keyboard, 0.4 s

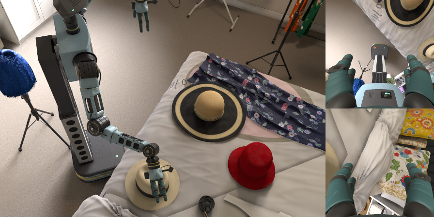R 36 1329 472, 20 55 -81, 13 -84 -53, 112, tips 19 -66 131, 19 66 131, -19 66 131, -19 -66 131. L -80 951 1294, 0 100 0, 32 0 -95, 112, tips 19 66 131, 19 -66 131, -19 -66 131, -19 66 131. Camera 2389, 3 80 60, 100 -4 0

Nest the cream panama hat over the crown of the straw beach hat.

R> d1 f13 w1
